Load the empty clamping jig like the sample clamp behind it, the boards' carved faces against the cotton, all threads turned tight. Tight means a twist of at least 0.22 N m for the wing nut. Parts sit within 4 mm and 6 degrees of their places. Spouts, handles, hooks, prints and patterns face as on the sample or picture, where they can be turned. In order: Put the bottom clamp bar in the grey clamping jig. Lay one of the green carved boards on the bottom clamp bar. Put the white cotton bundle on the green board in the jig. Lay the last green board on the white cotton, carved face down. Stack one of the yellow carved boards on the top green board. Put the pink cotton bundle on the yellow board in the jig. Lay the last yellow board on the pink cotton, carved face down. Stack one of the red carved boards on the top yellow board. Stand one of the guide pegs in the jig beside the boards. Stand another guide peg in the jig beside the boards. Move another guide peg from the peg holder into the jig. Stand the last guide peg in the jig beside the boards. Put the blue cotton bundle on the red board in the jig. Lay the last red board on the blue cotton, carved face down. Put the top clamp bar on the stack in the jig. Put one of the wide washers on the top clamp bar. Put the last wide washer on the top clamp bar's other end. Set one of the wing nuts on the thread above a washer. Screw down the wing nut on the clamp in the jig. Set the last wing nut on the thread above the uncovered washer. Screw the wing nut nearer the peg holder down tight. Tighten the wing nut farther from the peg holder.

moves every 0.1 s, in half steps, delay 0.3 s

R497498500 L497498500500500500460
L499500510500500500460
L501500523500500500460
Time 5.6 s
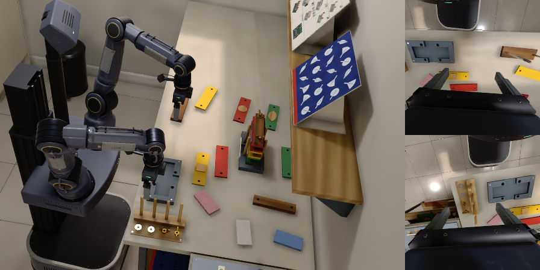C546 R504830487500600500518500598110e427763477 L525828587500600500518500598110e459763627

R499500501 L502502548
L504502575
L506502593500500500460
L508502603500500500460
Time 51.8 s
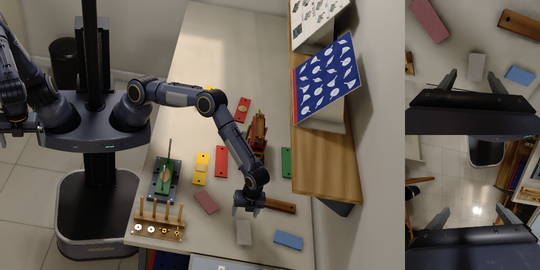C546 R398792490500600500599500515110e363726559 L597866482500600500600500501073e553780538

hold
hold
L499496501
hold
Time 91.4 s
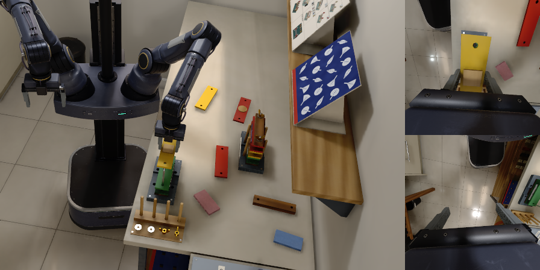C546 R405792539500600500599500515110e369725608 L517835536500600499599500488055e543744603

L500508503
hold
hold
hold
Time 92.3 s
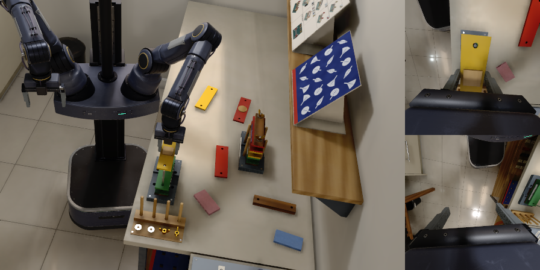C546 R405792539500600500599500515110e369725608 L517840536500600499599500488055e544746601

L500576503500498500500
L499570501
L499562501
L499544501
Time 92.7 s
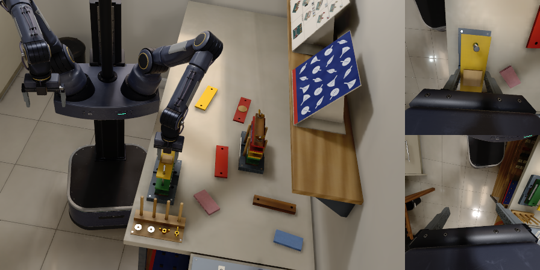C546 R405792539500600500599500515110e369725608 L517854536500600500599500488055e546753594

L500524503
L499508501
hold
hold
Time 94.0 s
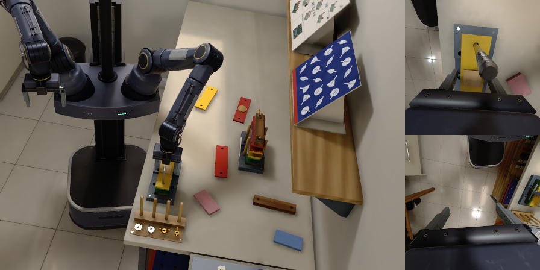C546 R405792539500600500599500515110e369725608 L517867536500600500599500489067e547758589

L506456497500498500506
L517442491500492500500
L536442482500482500500
L560454471500470500500e510498515
L574474462500464500500e514514502
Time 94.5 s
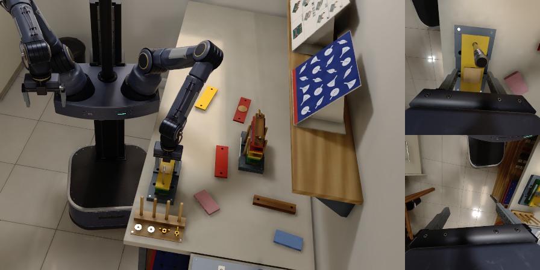C546 R405792539500600500599500515110e369725608 L518861535500600500600500490067e546755592

L579494459500462500500e514524491
L579514459500462500500e513532480
L576534459500462500500e515544473
L576546459499462499500e514552467
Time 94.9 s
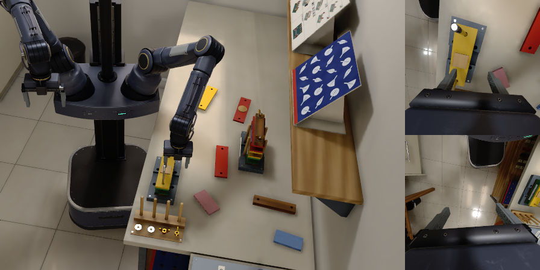C546 R405792539500600500599500515110e369726608 L531853528500600500599500511073e549756594

L576550459499462499500
L575550460499462499500
L571552465500464500500
L553548473500474500500
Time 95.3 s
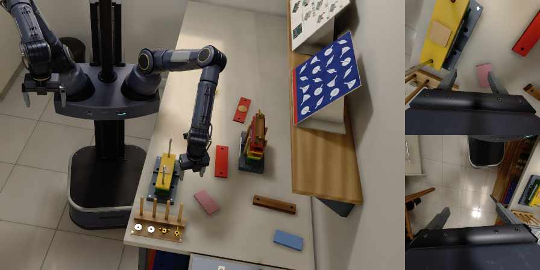C546 R405792539500600500599500515110e369725609 L547860519500600500593500538073e552766588

L532544486499484499500
L510528495
L501512501
hold
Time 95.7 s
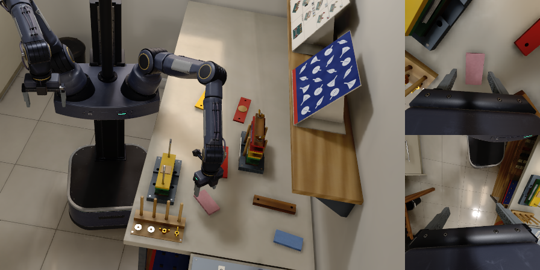C546 R405792539500600500599500515110e369725609 L560871513500600501582500557073e553777582

hold
hold
hold
hold
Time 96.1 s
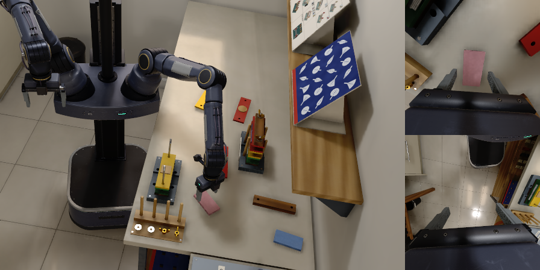C546 R405792539500600500599500515110e369725609 L561874512500600500581500558073e553778581

hold
L499508501
L499520501
L500534503
L500540503
L500536503
L500526503500502500500
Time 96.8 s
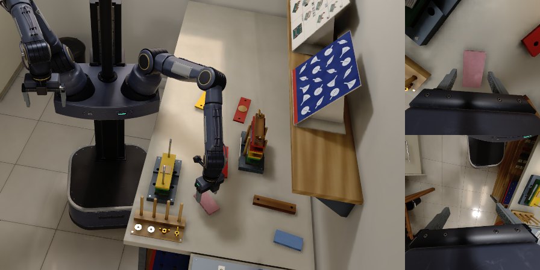C546 R405792539500600500599500515110e369725609 L561878512500600500581500558073e553780580

L500512503
hold
L499498501
L499498501500500500478
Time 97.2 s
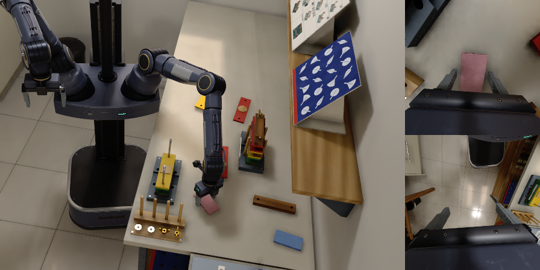C546 R405792539500600500599500515110e369725609 L561884513500600500582500558073e553784579

hold
hold
hold
hold
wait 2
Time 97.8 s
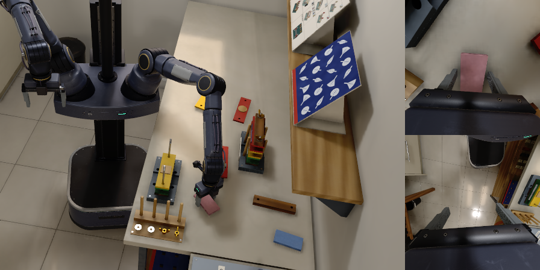C546 R405792539500600500599500515110e369725609 L561884513500600500582500558057e553784579

L499498501500500500494
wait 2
L497482503
L493464505500502500500e505482513
L481436512500510500500
L467418521500516500500
L454402526500522500500
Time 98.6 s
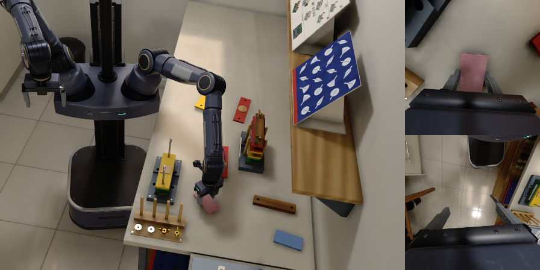C546 R405792539500600500599500515110e369725609 L560881513500600500582500557056e553782580

L449404529500524500500
L447402527500524500500
L449402529501524501500
L449402529501524501500
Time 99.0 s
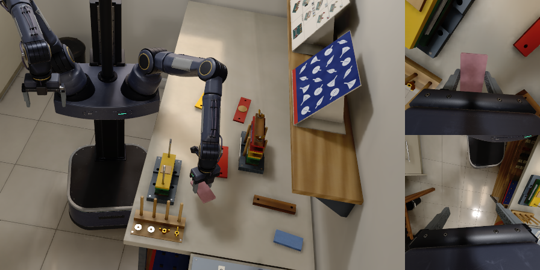C546 R405792539500600500599500515110e369725609 L552863517501600500589500545056e552767587

L447402530501524501500e485448540
L449404529500524500500
L452406529500524500500
L449406529500524500500
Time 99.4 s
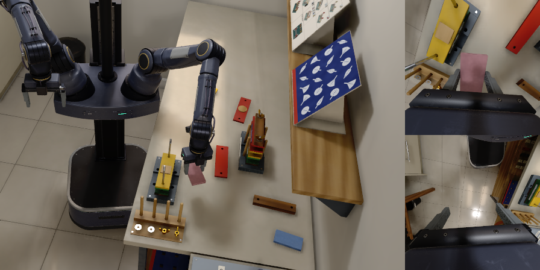C546 R405792539500600500599500515110e369725608 L542842523500600500596500529056e548754595

L447414530501524501500
L446444529501526501500
L449484529500526500500
L453534527500522500500
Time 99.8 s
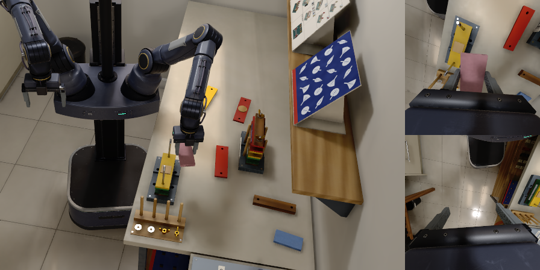C546 R405792539500600500599500515110e369725608 L531823529500600500599500512056e543744604

L458574524500520500500e511516485
L465598520500516500500e516528471
L474606514500512500500e516534463
L483602509e514538458
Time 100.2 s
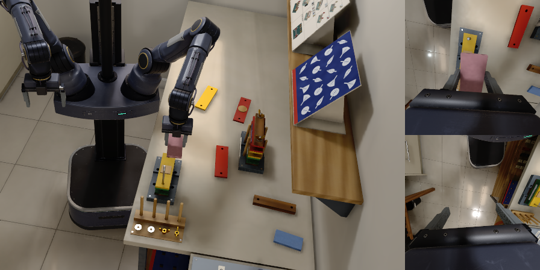C546 R404792539500600500599500515110e369725608 L521828534500600500600500495056e543743605

L492600506500504500500
L497578506
L500550503
L500522503
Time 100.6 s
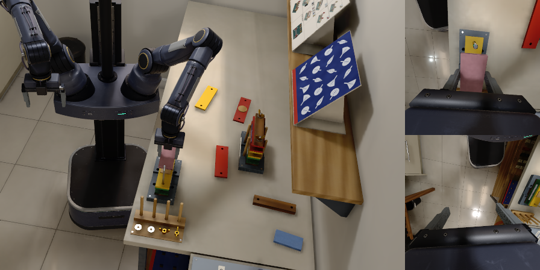C546 R405792539500600500599500515110e369725608 L518850536500600501599500489056e546751596

L499506501
hold
hold
hold
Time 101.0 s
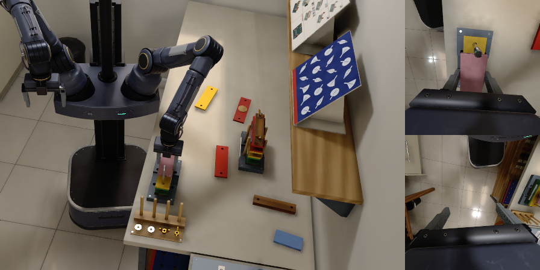C546 R405792539500600500599500515110e369725609 L517857536500600500599500489056e546753594

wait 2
L499506501
L499514501
L499520501
L499520501
L499516501
L500512503
